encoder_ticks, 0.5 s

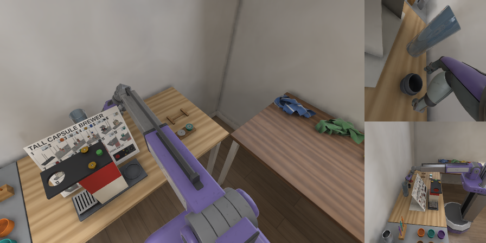R joints 1 80 311 36 -62 -87, 893 76 85, 19 -7 -98, 35 94 0, 81, tips 15 0 122, 24 95 122, 6 95 123, -8 31 78, -18 32 70. Torso joints 717. Base. Camera 23 128 894, 55 -36 -75, -55 -84 0
2065,2963,311,2458,1344,1060,81,15,0,122,24,95,122,6,95,123,-8,31,78,-18,32,70,717,0,0,2048

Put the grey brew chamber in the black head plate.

2062,2952,312,2461,1356,1054,69,15,7,122,24,89,123,6,88,123,-8,31,77,-18,33,70,717,0,0,2048
